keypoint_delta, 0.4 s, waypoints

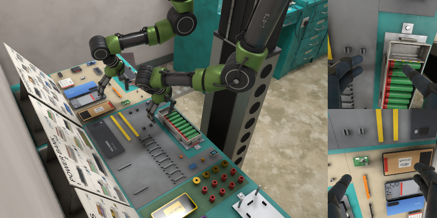R -214 778 986, -12 99 -7, -81 -14 -56, 116, tips 0 -67 146, 12 66 147, -12 66 147. L 3 812 867, 0 100 0, 83 0 56, 72, tips 0 45 145, 12 -44 147, -12 -44 147. Base. Camera 1670, 1 67 74, 100 -2 0

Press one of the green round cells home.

R500500500473495481527505519t500518500i500482499m500483500 L500521500504499502496499497t500500500i500499500m500500500 B500500500
